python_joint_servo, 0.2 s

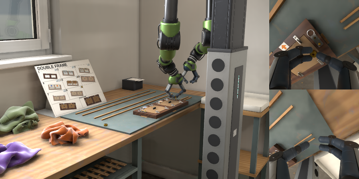R joints 55 -18 98 36 -98 65, 261 -371 101, 0 0 -100, -51 -86 0, 21, tips 0 -20 129, 12 18 130, -12 19 130. L joints -56 5 66 42 -70 86, 245 -144 48, 0 1 -100, -71 -70 -1, 8, tips 0 13 128, 12 -12 131, -12 -11 131. Torso joints 825. Base. Camera -673 1575 508, 57 -80 -21, -82 -58 0
right.servo_j([0.968, -0.306, 1.712, 0.629, -1.712, 1.127])
right.gripper.move(0.021)
right.move_thumb(0.000, -0.020, 0.129)
right.move_index(0.012, 0.018, 0.130)
right.move_middle(-0.012, 0.019, 0.130)
left.servo_j([-0.975, 0.087, 1.159, 0.734, -1.214, 1.501])
left.gripper.move(0.008)
left.move_thumb(0.000, 0.013, 0.128)
left.move_index(0.012, -0.012, 0.131)
left.move_middle(-0.012, -0.011, 0.131)
torso.move(0.825)
base.move(0.000, 0.000, 0.000)

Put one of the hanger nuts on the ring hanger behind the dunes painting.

right.gripper.move(0.022)
right.move_index(0.012, 0.019, 0.130)
right.move_middle(-0.012, 0.018, 0.130)
left.servo_j([-1.003, 0.120, 1.101, 0.752, -1.168, 1.506])
left.gripper.move(0.000)
left.move_thumb(0.000, 0.009, 0.126)
left.move_index(0.012, -0.006, 0.127)
left.move_middle(-0.012, -0.006, 0.128)
